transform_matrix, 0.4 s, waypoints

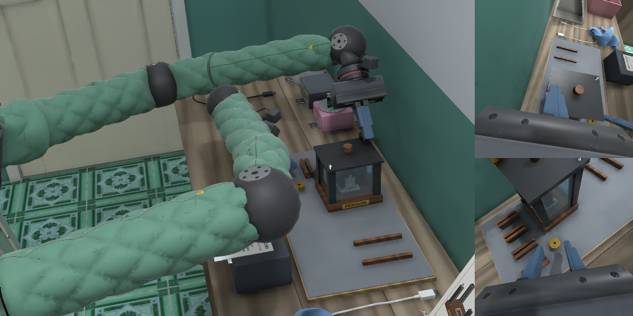R 730 291 839, 57 -27 -78, -42 -91 0, 40. L 900 253 928, 3 -71 -70, -100 -3 -1, 0. Camera 517 -1003 1732, 6 84 -54, 99 -14 -9
right matrix: 0.706 -0.416 0.573 0.730 -0.320 -0.909 -0.266 0.291 0.632 0.004 -0.775 0.839; gripper: 0.040
left matrix: 0.013 -1.000 0.027 0.900 -0.700 -0.029 -0.714 0.253 0.714 -0.010 -0.700 0.928; gripper: 0.000

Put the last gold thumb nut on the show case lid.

left matrix: 0.039 -0.998 0.046 0.900 -0.640 -0.060 -0.766 0.251 0.767 0.001 -0.641 0.928
